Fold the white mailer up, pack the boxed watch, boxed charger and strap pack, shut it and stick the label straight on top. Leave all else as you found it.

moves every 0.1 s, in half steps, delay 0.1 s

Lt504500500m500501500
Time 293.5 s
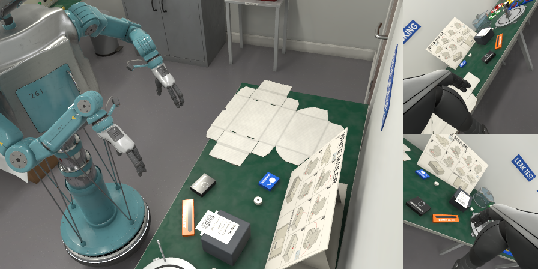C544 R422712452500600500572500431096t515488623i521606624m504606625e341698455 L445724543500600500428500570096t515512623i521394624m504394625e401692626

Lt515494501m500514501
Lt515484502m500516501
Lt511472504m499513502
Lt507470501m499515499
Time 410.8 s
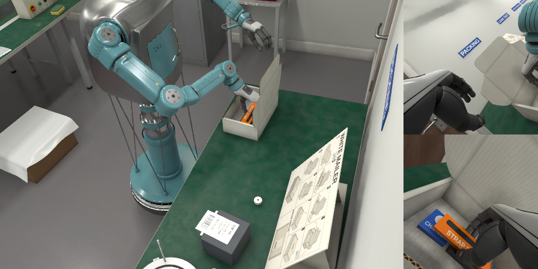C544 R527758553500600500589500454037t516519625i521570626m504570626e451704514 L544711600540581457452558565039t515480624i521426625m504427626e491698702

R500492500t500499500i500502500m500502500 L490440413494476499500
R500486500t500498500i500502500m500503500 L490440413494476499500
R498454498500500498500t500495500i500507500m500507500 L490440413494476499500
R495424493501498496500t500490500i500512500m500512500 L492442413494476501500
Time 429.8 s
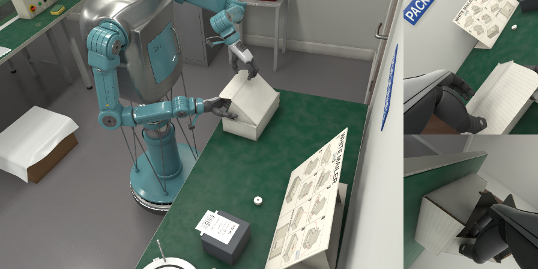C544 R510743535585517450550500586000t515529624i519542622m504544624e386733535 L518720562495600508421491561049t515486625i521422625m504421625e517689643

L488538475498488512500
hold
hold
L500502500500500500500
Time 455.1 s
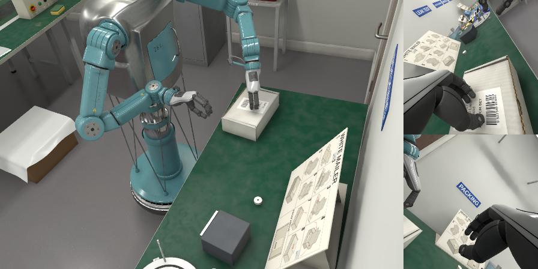C544 R481726519566564460555423467021t515529624i521565625m504565625e375719506 L527746553500600497493503600035t515478624i521428626m504428625e519685649

L497484504
L484482507504500501500
L471492513510500502500m500501499
L471504515512500500500
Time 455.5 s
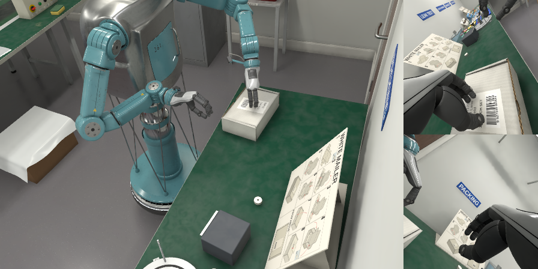C544 R482726519566564460555423467021t515529624i521565625m504565625e375719506 L525744554500600497493503600035t515478624i521428626m504428626e520684651

L478510510510500500500
L489518506
L495522503
L500516502496500501500
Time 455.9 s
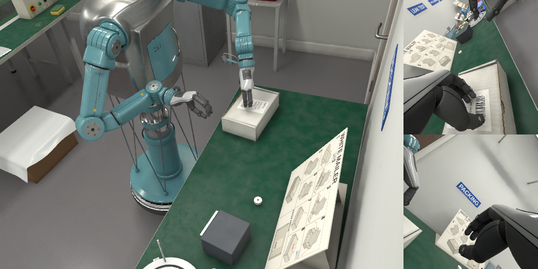C544 R481726519566564460555423467021t515529624i521565625m504565625e375719506 L521746557500600503493497600035t515478624i521428626m504429625e520684650

L499514504494500501500i500499500
L499512506492502501500i500498500
L499512508490502498500m500499501
L499512506494500499500
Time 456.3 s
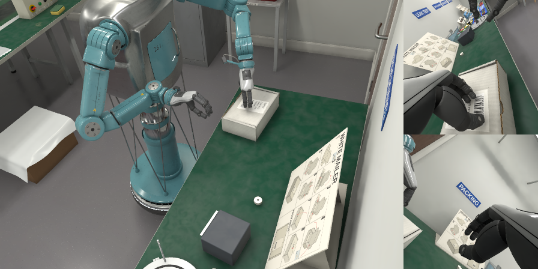C544 R481726519566564460555423467021t515529624i521565625m504565625e375719506 L521746557500600496493504600034t515478624i521429625m504429625e519686654

L499512504
hold
Lt501502501
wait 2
R496492501t500497500i500503500m500504500 L504470511t502506501i500498500m500498500
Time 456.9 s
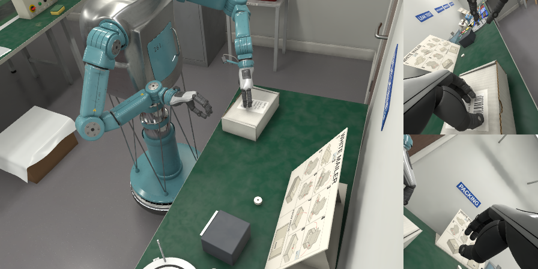C544 R481726519566564460555423467021t515529624i521565625m504565625e375719506 L521746557500600495493505600034t514477624i521428625m504428626e519686654

R493484503t500491500i500509500m500509500 L512430525t502513501i500492500m500492500e514458533
R493486503t500486500i500514500m500514500 L523420553t500514500i500488500m500488500e512452559
R498494502t500484500i500516500m500516500 L530446583t499509500e501460584
L537464598t499503500e491470594
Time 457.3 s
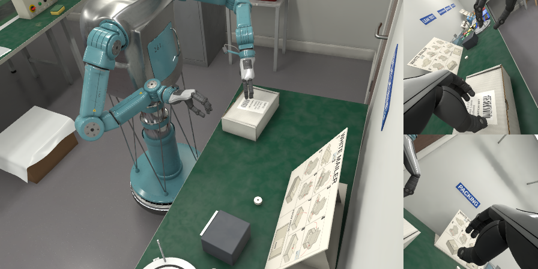C544 R480724520566564460555423467043t515518624i521576625m504576626e374719505 L524734565500600495493505600056t516489625i521418626m504419626e521678666

L538472601e485472595
R500500500 L538474603e477474591
L538474603e472474586
L538474603t500500499e467476581
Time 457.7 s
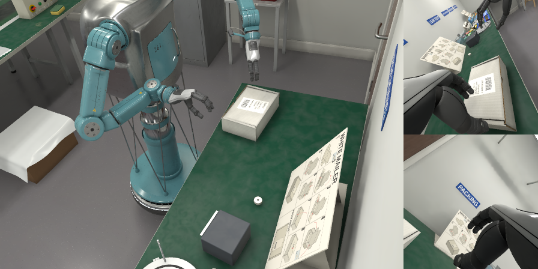C544 R480724520566564460555423467060t515510624i521584625m504584625e374719505 L532728586501600494493506600060t515491625i521416625m504416626e516672685

L536478594e467480569
L524486559
L510496522
L502500502
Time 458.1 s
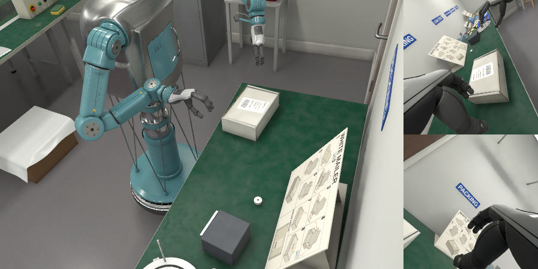C544 R480724520566564460555423467060t515509624i521584625m504584625e374719505 L538724602500600494493506600060t515491624i521416625m504416626e512670695

L500500498500500500500
L498500500
hold
hold
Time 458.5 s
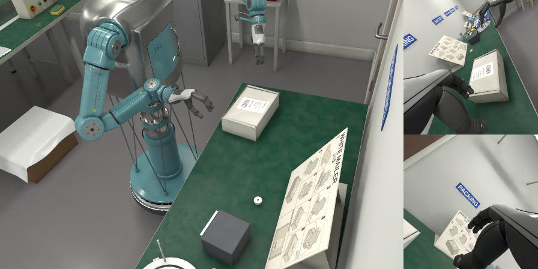C544 R480724520566564460555423467060t515509624i521584625m504584625e375719505 L538724602500600494493506600060t515491624i521416625m504416626e511670695

hold
hold
R498500502
hold
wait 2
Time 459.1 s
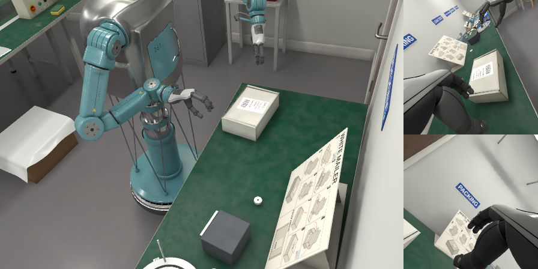C544 R480724520566564460555423467060t515509624i521584625m504584625e374719505 L538724602500600494493506600060t515491624i521416625m504416626e511670695

hold
hold
hold
hold
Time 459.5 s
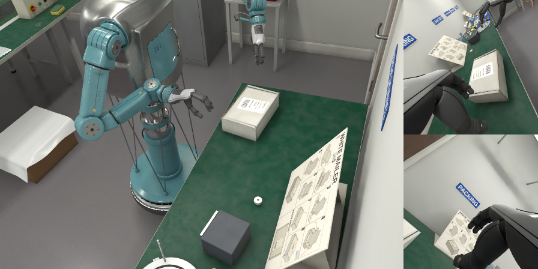C544 R480724520566564460555423467060t515509624i521584625m504584625e374719505 L538724602500600494493506600060t515491624i521416625m504416626e511670695

hold
hold
hold
hold
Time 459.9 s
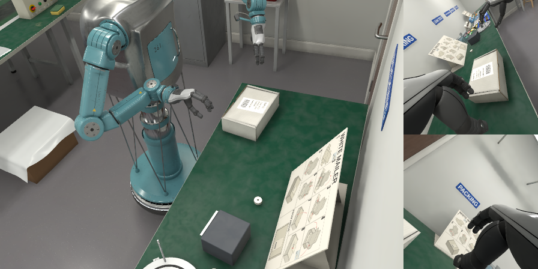C544 R480724520566564460555423467060t515509624i521584625m504584625e374719505 L538724602500600494493506600060t515491624i521416625m504416626e512670695

done
